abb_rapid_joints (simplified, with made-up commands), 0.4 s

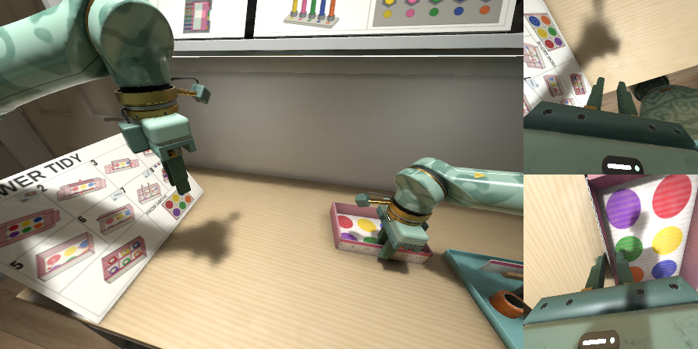R joints 125 42 -120 101 -103 84 -61, 547 -227 837, 1 0 -100, 100 0 1, 21. L joints 136 50 -87 114 -110 132 -14, 439 214 1055, 1 -1 -100, -56 -83 0, 24. Torso joints 187. Base. Camera 224 18 1238, 82 17 -55, 21 -98 0
T_ROB_R: MoveAbsJ [125.1,41.7,-119.9,100.7,-103.1,84.3,-60.9], v10, fine, tool0;
T_ROB_R: g_MoveTo 21.4;
T_ROB_L: MoveAbsJ [135.6,49.7,-87.0,113.8,-109.9,131.6,-14.0], v10, fine, tool0;
T_ROB_L: g_MoveTo 24.0;
Set_torso [187.1];
Set_base [0.0,0.0,0.0];

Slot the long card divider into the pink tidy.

T_ROB_R: MoveAbsJ [127.7,42.5,-119.6,101.3,-102.5,86.6,-62.4], v30, fine, tool0;
T_ROB_R: g_MoveTo 23.9;
T_ROB_L: MoveAbsJ [135.6,49.8,-86.9,113.9,-109.9,131.7,-13.9], v10, fine, tool0;
Set_base [0.0,0.1,0.0];
